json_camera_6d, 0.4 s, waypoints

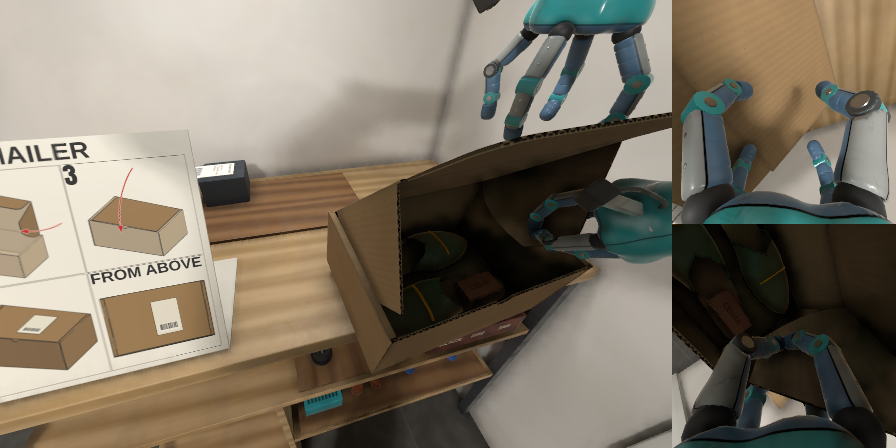R 274 7 331, -26 12 96, 80 -53 28, 1, tips 0 -7 121, 8 0 122, 0 7 122, -8 0 123. L 217 -116 272, 2 77 64, -63 -49 61, 88, tips 0 47 124, 46 0 123, 0 -54 122, -47 0 123. Base. Head 24 36. Camera 1153, 0 -81 -59
{"right": {"position": [0.274, 0.007, 0.331], "rotation": [-0.547, -0.836, -0.040, 0.796, -0.534, 0.284], "gripper": 0.001, "thumb": [0.000, -0.007, 0.121], "index": [0.008, 0.000, 0.122], "middle": [0.000, 0.007, 0.122], "ring": [-0.008, 0.000, 0.123]}, "left": {"position": [0.217, -0.116, 0.272], "rotation": [-0.779, 0.416, -0.468, -0.626, -0.489, 0.608], "gripper": 0.088, "thumb": [0.000, 0.047, 0.124], "index": [0.046, 0.000, 0.123], "middle": [0.000, -0.054, 0.122], "ring": [-0.047, 0.000, 0.123]}, "base": [0.000, 0.000, 0.000], "head": [0.418, 0.628]}

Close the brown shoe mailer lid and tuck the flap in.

{"right": {"position": [0.275, 0.000, 0.329], "rotation": [-0.550, -0.834, -0.046, 0.795, -0.539, 0.279], "gripper": 0.000, "thumb": [-0.001, 0.010, 0.109], "index": [-0.020, 0.005, 0.099], "middle": [-0.002, -0.017, 0.104], "ring": [0.022, 0.004, 0.097]}, "left": {"position": [0.215, -0.103, 0.292], "rotation": [-0.782, 0.342, -0.521, -0.624, -0.447, 0.641], "gripper": 0.081, "thumb": [0.000, 0.047, 0.124], "index": [0.047, 0.000, 0.123], "middle": [0.000, -0.048, 0.124], "ring": [-0.047, 0.000, 0.123]}, "base": [0.000, 0.000, -0.001], "head": [0.418, 0.628]}
